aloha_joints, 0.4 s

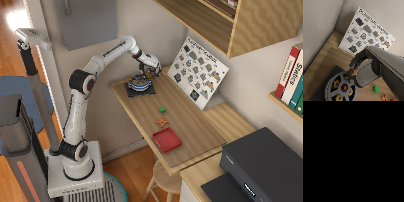R joints -49 18 80 -51 71 40, 560 444 108, 0 0 -100, 100 0 0, 31, tips 22 40 176, 34 92 178, 9 93 177, -14 57 93, -30 55 84. Torso joints 269. Base. Camera 215 -1037 1245, 18 73 -67, 97 -23 1
[-0.856, 0.312, 1.388, -0.898, 1.241, 0.699, 0.22, 0.022, 0.040, 0.176, 0.034, 0.092, 0.178, 0.009, 0.093, 0.177, -0.014, 0.057, 0.093, -0.030, 0.055, 0.084, 0.269, 0.000, 0.000, 0.000]

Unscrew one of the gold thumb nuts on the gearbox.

[-0.856, 0.313, 1.386, -0.898, 1.240, 0.698, 0.22, 0.021, 0.039, 0.176, 0.033, 0.089, 0.178, 0.009, 0.089, 0.178, -0.014, 0.057, 0.094, -0.029, 0.055, 0.084, 0.269, 0.000, 0.000, 0.000]
